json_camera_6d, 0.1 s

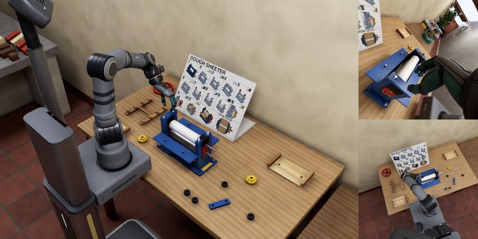R -47 -60 1611, 4 80 60, 72 39 -57, 34, tips 12 16 105, 18 63 106, 3 63 105. Base. Camera 2015, -3 -77 -64
{"arm": {"position": [-0.047, -0.060, 1.611], "rotation": [0.694, -0.457, 0.556, 0.718, 0.393, -0.574], "gripper": 0.034, "thumb": [0.012, 0.016, 0.105], "index": [0.018, 0.063, 0.106], "middle": [0.003, 0.063, 0.105]}, "base": [0.000, 0.000, 0.000]}

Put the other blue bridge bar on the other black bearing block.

{"arm": {"position": [-0.047, -0.059, 1.609], "rotation": [0.694, -0.459, 0.554, 0.718, 0.395, -0.573], "gripper": 0.035, "thumb": [0.013, 0.015, 0.105], "index": [0.018, 0.063, 0.106], "middle": [0.003, 0.063, 0.105]}, "base": [-0.027, -0.025, -0.002]}
